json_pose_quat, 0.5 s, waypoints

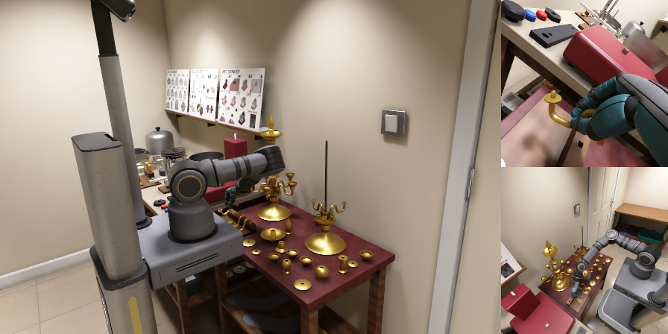R 374 348 90, -18 13 -97, -1 99 13, 0, tips 13 35 104, 19 45 104, 5 49 105. Base. Camera -271 -860 704, 51 80 -31, 83 -55 -6
{"arm": {"position": [0.374, 0.348, 0.090], "rotation": [0.092, 0.009, -0.994, -0.065], "gripper": 0.000, "thumb": [0.013, 0.035, 0.104], "index": [0.019, 0.045, 0.104], "middle": [0.005, 0.049, 0.105]}, "base": [0.000, 0.000, 0.000]}

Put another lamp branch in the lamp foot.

{"arm": {"position": [0.423, 0.234, 0.135], "rotation": [0.133, -0.080, -0.984, -0.093], "thumb": [0.013, 0.042, 0.101], "index": [0.019, 0.043, 0.104], "middle": [0.005, 0.043, 0.102]}}
